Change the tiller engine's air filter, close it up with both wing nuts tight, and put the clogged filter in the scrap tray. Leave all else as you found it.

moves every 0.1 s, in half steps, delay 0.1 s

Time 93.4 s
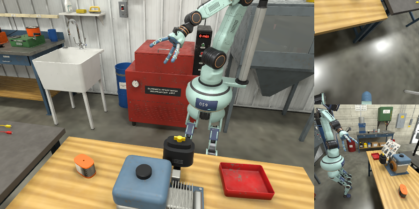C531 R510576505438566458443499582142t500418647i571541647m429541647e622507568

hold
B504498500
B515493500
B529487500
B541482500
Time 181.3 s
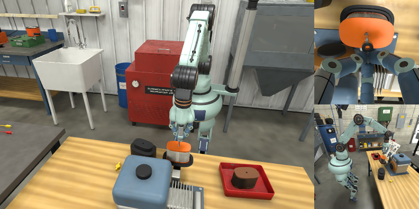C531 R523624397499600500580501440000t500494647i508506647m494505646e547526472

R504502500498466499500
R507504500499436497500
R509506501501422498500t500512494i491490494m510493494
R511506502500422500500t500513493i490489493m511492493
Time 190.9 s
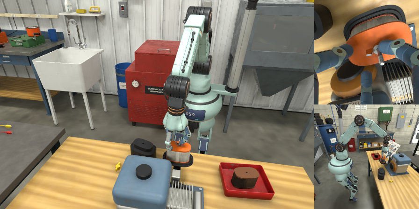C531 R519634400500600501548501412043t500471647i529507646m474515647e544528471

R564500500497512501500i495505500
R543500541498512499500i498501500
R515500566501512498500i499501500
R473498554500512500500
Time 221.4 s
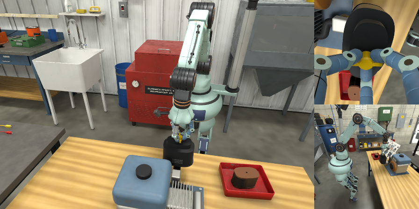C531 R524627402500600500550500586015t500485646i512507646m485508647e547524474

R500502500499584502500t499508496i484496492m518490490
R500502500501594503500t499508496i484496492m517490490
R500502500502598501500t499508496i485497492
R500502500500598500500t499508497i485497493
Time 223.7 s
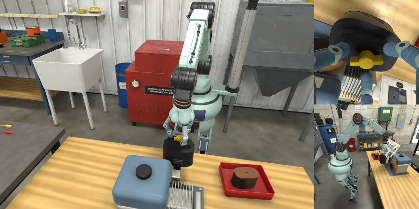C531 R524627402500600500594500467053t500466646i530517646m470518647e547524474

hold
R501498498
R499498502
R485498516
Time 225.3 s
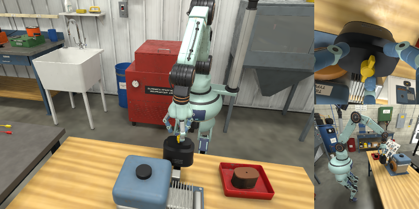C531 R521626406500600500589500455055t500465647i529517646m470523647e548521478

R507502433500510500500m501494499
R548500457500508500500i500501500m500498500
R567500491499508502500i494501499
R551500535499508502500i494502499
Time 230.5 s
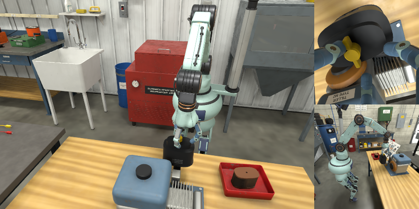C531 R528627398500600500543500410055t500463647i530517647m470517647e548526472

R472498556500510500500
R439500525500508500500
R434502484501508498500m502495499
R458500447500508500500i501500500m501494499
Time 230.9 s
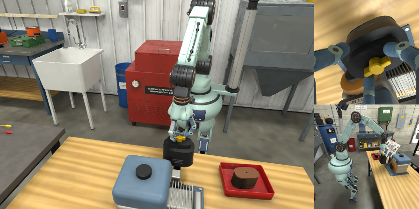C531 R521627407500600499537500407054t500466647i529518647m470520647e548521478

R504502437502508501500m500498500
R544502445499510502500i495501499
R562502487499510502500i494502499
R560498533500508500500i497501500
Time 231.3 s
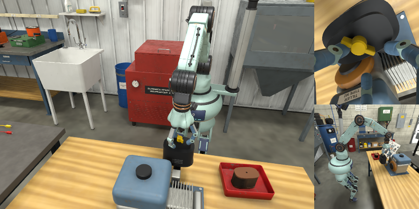C531 R524627396500600500531500405056t500463647i531516646m470517647e546527471

R527498562500508500500i499501500
R483500565500508500500
R445500534500508500500
R430502498501510498500m502495499
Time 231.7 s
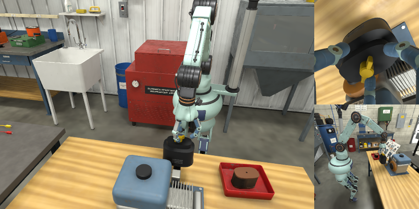C531 R526627407499600500526500403056t500466647i530517646m469525647e550521478

R454500457501510498500m501494499
R490500437500508500500
R519500467i495502500
R536502511i495502500m499500500
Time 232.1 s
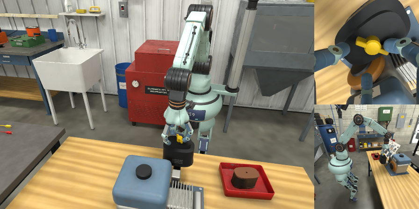C531 R519627399500600500520500402054t500466647i533516647m470517646e545526473

R530500524i497501500
Ri499501500
hold
hold
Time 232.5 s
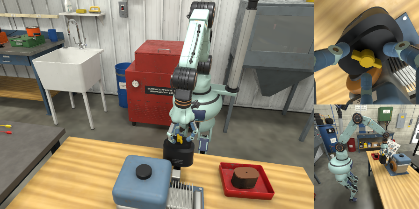C531 R524627402500600499520500402053t500466647i529517647m470517646e548524475

R498500499500478500500
R499500502501458498500
R498502499501450498500
R498502496500454500500t500506500i495497500m505498500
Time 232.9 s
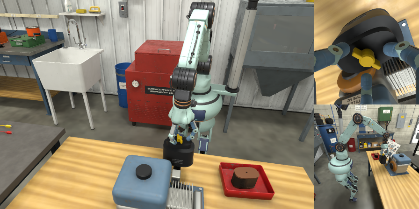C531 R524627402501600500539500408053t500466647i529517647m470517646e547524474

R495500492500474500500t500502500i498498500m502499500
R495500490500498500500t500509498i489493497m511494497
R494500491500516500500t500505500i496497500m504498500
R493500493500530500500i496498500
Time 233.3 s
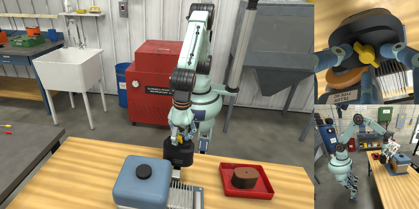C531 R523628400500600500551500414040t500472646i523513646m476514645e547525473

R492500497502548501500t500503501i499500501m501499502
R493500503501562503500m502498501
R495500504499566502500t500507498i491495497m508495497
R497500505500568500500t500511496i485492494m513492494
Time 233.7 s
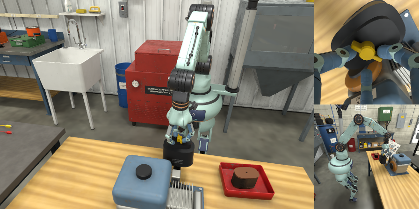C531 R521627400500600500516500401035t500476647i522512646m478513647e546526473

R497500508500570500500t500508496i488493494m510495495
R497500508500570500500t500504499i492496497m504498499
R496500507500570500500t500502500i495496499m498501502
R496498507499570502500t500501501i498497500m495503503
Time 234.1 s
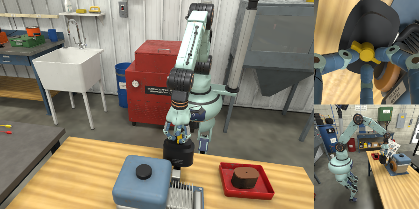C531 R521628401500600500464501407021t500480645i518511645m488507642e546525473

R498498506499568502500t500501500i498498499m495503502
R502500508502570501500t500500499i497500499m495503502
R503502507502570501500t500499500i496501499
R503500507500568500500i496501499m497502501
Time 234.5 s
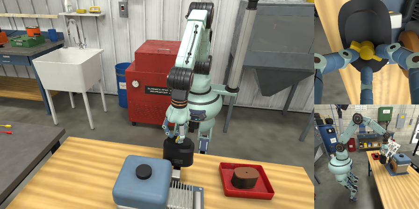C531 R521627403500600501422500438027t500480645i522510647m482510645e546524475

R504500505500568500500t500498501
R504500505500570500500i497501500
R505502503500562500500
R506502502500554500500m499500500
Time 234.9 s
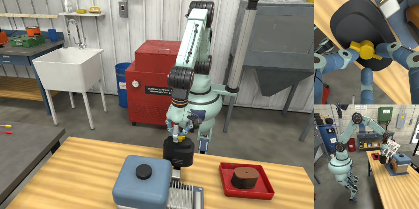C531 R522627404500600500401500484030t500480646i524509647m480512646e547523476

R506502499502552501500
R506502499502550501500
R505502496500552500500
R503502495499552502500
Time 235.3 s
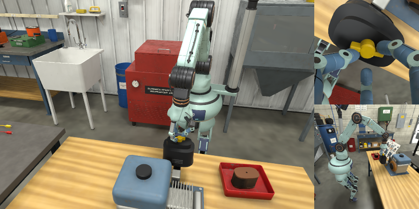C531 R523627405500600501402500521032t500481645i527508648m479512646e547523476

R504502493499550502500
R503502492500548500500
R501502491500532500500
R496502491498514499500
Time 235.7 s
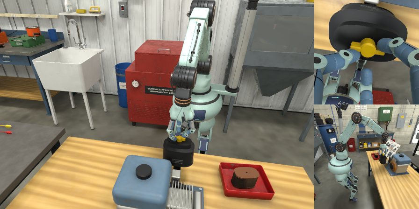C531 R524627406500600501415499552033t500481645i530507648m479512646e548522476

hold
hold
R493502489500480500500i490501498
R492500486498456499500t500493502i492503499m497502501
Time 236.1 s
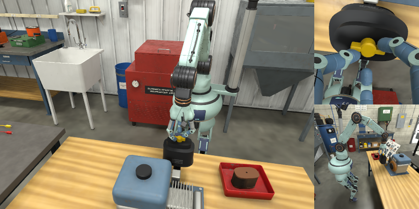C531 R525627406500600501415500552033t500481645i530508648m479512646e548522477

R492500486498448499500t500488502i498506499m494504501
R493496489498448499500t500485501i504506499m492505500
R496474491500466500500t500485501i505507499m493504500
R500448496497486501500i502503500m498501500
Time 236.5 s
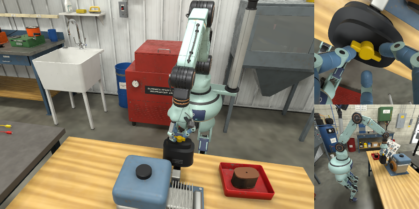C531 R523627404500600501402500518044t500472646i527514647m473515646e547523476

R505422508481508504500t500482500i510507500m489506500
R509406520463528510500t500477500i520512500m480512500
R511396528449542510500t500474500i525515500m475515500
R514396530439548507500t500483500m481511500
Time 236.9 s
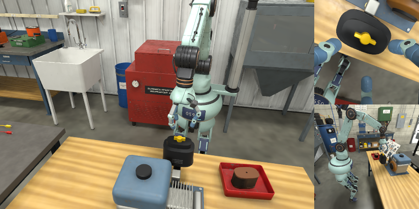C531 R524609406494598482404500529080t500449647i540523647m460523647e552514489

R513396527435550502500
R513396527431548497500
R513396527433540493500
R512404526442530492500
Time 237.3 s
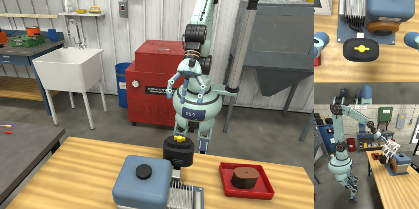C531 R527585411481578441420523556110t500437647i554531647m446531647e563503520

R508440514464516494500
hold
R498500496
R499502497500500500500
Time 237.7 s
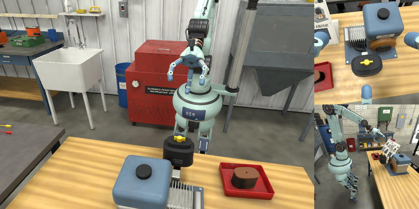C531 R528574413477564427428538557110t500437647i555532647m445532647e568503536

hold
hold
hold
hold
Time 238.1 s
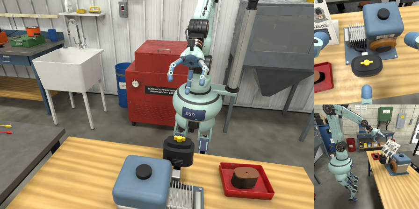C531 R528574413477564427428539557110t500437647i555532647m445532647e568503536

hold
hold
hold
hold
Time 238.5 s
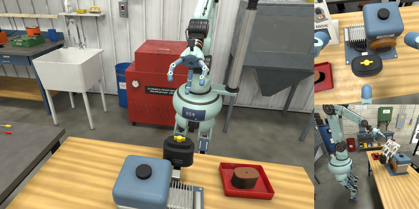C531 R528575413477564427428538557110t500437647i555532647m445532647e568503535

hold
hold
hold
hold
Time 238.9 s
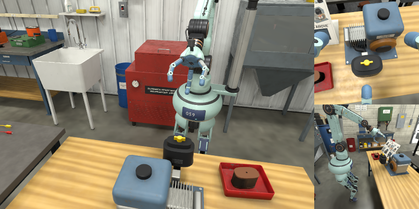C531 R528575413477564427428538557110t500437647i555532647m445532647e568503535

done
